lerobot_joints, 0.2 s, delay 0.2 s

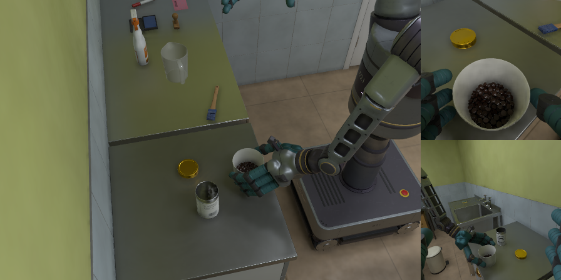R joints 41 21 11 126 72 71 -58, 600 -155 481, 43 90 -7, 90 -43 -10, 202, tips 0 -119 232, 37 116 235, 0 116 235, -37 116 235. L joints 25 51 -9 113 104 40 -85, 715 258 63, 59 -51 -62, -65 -76 1, 131, tips 0 81 232, 37 -79 235, 0 -79 235, -37 -78 235. Torso joints 273. Camera 999 1108 1321, -10 -62 -78, -98 20 -3
{"right_j1.pos": 40.8, "right_j2.pos": 21.2, "right_j3.pos": 10.5, "right_j4.pos": 125.7, "right_j5.pos": 72.2, "right_j6.pos": 70.7, "right_j7.pos": -57.6, "right_grip.pos": 100, "right_thumb_x.pos": 0.0, "right_thumb_y.pos": -119.0, "right_thumb_z.pos": 232.1, "right_index_x.pos": 36.8, "right_index_y.pos": 116.3, "right_index_z.pos": 234.7, "right_middle_x.pos": 0.0, "right_middle_y.pos": 116.3, "right_middle_z.pos": 234.7, "right_ring_x.pos": -36.8, "right_ring_y.pos": 116.3, "right_ring_z.pos": 234.7, "left_j1.pos": 25.1, "left_j2.pos": 50.6, "left_j3.pos": -9.0, "left_j4.pos": 112.8, "left_j5.pos": 103.9, "left_j6.pos": 39.9, "left_j7.pos": -84.8, "left_grip.pos": 65, "left_thumb_x.pos": 0.0, "left_thumb_y.pos": 81.2, "left_thumb_z.pos": 231.9, "left_index_x.pos": 36.8, "left_index_y.pos": -78.5, "left_index_z.pos": 234.7, "left_middle_x.pos": 0.0, "left_middle_y.pos": -78.5, "left_middle_z.pos": 234.7, "left_ring_x.pos": -36.8, "left_ring_y.pos": -78.5, "left_ring_z.pos": 234.7, "t1.pos": 273.0}

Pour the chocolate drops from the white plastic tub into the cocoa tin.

{"right_j1.pos": 40.8, "right_j2.pos": 21.3, "right_j3.pos": 10.5, "right_j4.pos": 125.6, "right_j5.pos": 72.2, "right_j6.pos": 70.7, "right_j7.pos": -57.6, "right_grip.pos": 100, "right_thumb_x.pos": 0.0, "right_thumb_y.pos": -119.0, "right_thumb_z.pos": 232.1, "right_index_x.pos": 36.8, "right_index_y.pos": 116.3, "right_index_z.pos": 234.7, "right_middle_x.pos": 0.0, "right_middle_y.pos": 116.3, "right_middle_z.pos": 234.7, "right_ring_x.pos": -36.8, "right_ring_y.pos": 116.3, "right_ring_z.pos": 234.7, "left_j1.pos": 25.1, "left_j2.pos": 50.6, "left_j3.pos": -9.0, "left_j4.pos": 112.8, "left_j5.pos": 103.9, "left_j6.pos": 39.9, "left_j7.pos": -84.8, "left_grip.pos": 59, "left_thumb_x.pos": 0.0, "left_thumb_y.pos": 76.6, "left_thumb_z.pos": 231.9, "left_index_x.pos": 36.9, "left_index_y.pos": -70.0, "left_index_z.pos": 234.6, "left_middle_x.pos": 0.0, "left_middle_y.pos": -70.0, "left_middle_z.pos": 234.6, "left_ring_x.pos": -36.9, "left_ring_y.pos": -70.0, "left_ring_z.pos": 234.6, "t1.pos": 272.9}
